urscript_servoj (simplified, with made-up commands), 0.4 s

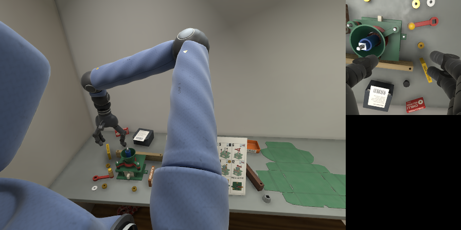R joints 117 -1 -108 102 -67 22 95, 624 220 222, 0 0 -100, -14 99 0, 89, tips 0 -56 176, 15 56 178, -15 56 178. Torso joints 685. Base. Camera 10 -239 798, 84 16 -51, 19 -98 -1
servoj([2.0430, -0.0129, -1.8783, 1.7821, -1.1644, 0.3881, 1.6635])
rq_move(105)
set_thumb([0.000, -0.056, 0.176])
set_index([0.015, 0.056, 0.178])
set_middle([-0.015, 0.056, 0.178])
set_torso([0.685])
set_base([0.000, 0.000, 0.0000])

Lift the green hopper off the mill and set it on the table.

servoj([2.0686, 0.1097, -1.8923, 1.9007, -1.1668, 0.3796, 1.6684])
set_thumb([0.000, -0.057, 0.177])
set_torso([0.684])
set_base([0.000, 0.000, 0.0002])
